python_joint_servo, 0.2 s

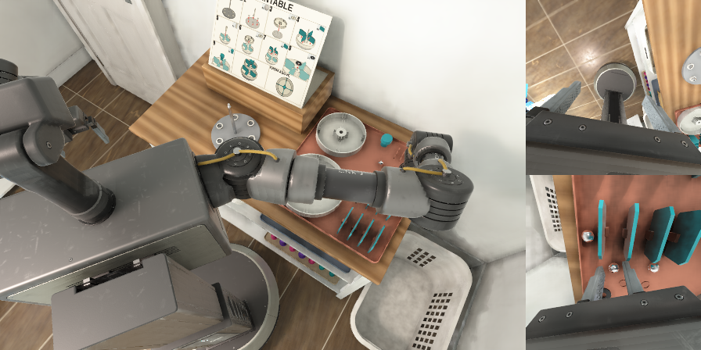R joints 86 126 -118 92 -58 1 94, 13 -726 28, 0 0 -100, 62 79 0, 32. L joints 122 19 -93 131 -74 27 -155, 371 109 312, 0 0 -100, 0 -100 0, 110. Torso joints 751. Base. Camera -242 -226 1003, 44 -11 -89, -35 -93 -6
right.servo_j([1.500, 2.194, -2.068, 1.599, -1.015, 0.022, 1.638])
right.gripper.move(0.032)
left.servo_j([2.132, 0.324, -1.630, 2.285, -1.296, 0.477, -2.700])
left.gripper.move(0.110)
torso.move(0.751)
base.move(0.000, 0.000, 0.000)

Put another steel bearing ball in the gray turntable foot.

right.servo_j([1.516, 2.186, -2.096, 1.588, -0.999, 0.017, 1.635])
